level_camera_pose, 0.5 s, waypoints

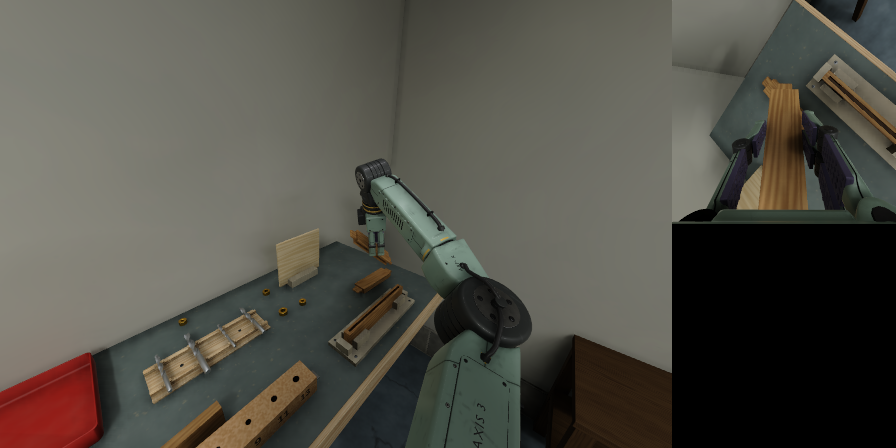R 124 329 657, 14 93 35, -2 35 -94, 44. Base. Camera 1372, 0 37 93, 100 0 0
R531582414514593535498535406044 B500500500

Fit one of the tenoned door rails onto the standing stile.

R543581403478590537454524414035
